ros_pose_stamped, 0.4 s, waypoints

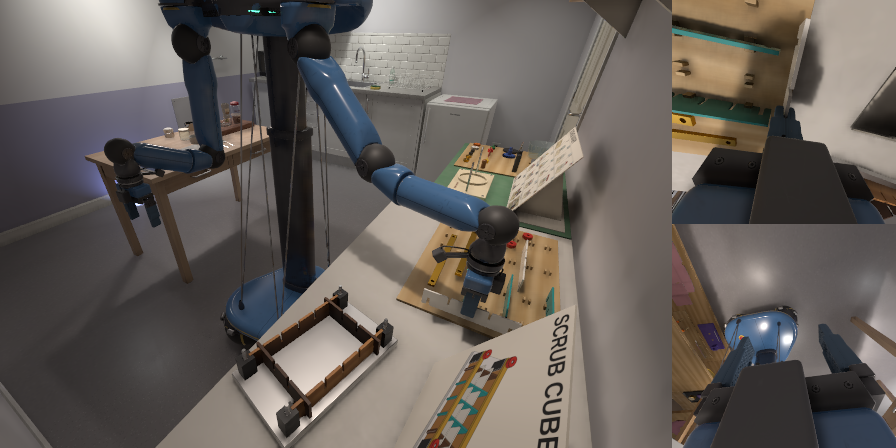R 395 -237 880, 0 0 -100, 0 -100 0, 94. L 327 752 872, 0 1 -100, 100 -8 0, 3. Base. Camera 902 692 1400, -77 -37 -53, -44 90 1
right_pose: {position: {x: 0.3955, y: -0.2368, z: 0.8802}, orientation: {x: 1.000, y: 0.000, z: 0.002, w: 0.001}}
right_gripper: {position: 0.0940}
left_pose: {position: {x: 0.3268, y: 0.7524, z: 0.8717}, orientation: {x: -0.734, y: -0.679, z: -0.001, w: 0.003}}
left_gripper: {position: 0.0033}
base: {forward: 0.0000, left: 0.0000, turn_left: 0.000}

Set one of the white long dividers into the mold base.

right_pose: {position: {x: 0.3955, y: -0.2371, z: 0.8801}, orientation: {x: 1.000, y: 0.000, z: 0.002, w: 0.000}}
left_pose: {position: {x: 0.3517, y: 0.7201, z: 0.9276}, orientation: {x: -0.734, y: -0.679, z: 0.000, w: 0.002}}
left_gripper: {position: 0.0000}
base: {forward: 0.0000, left: -0.0002, turn_left: 0.000}
